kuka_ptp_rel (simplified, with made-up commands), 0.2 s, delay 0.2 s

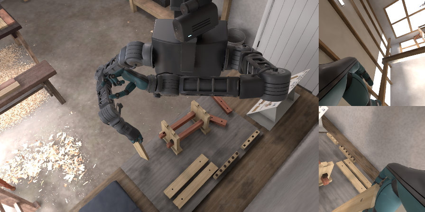R joints -20 44 10 135 72 -81 -40, 336 -253 1173, 1 0 -100, 39 92 1, 34, tips 15 14 124, 15 81 125, 6 45 62, -10 43 55. L joints 120 14 -95 110 -33 -27 84, 391 -264 1666, 69 -72 0, 64 61 -47, 22, tips 16 -21 124, 15 -72 125, 7 -43 74, -10 -40 66. Torso joints 625. Base. Camera 884 14 2323, -55 -12 -83, -12 99 -6

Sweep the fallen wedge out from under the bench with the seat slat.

R: PTP_REL {A1 -3.24, A2 -0.18, A3 5.82, A4 -1.66, A5 4.28, A6 -2.61, A7 -6.36}
R: GRIP(19.2)
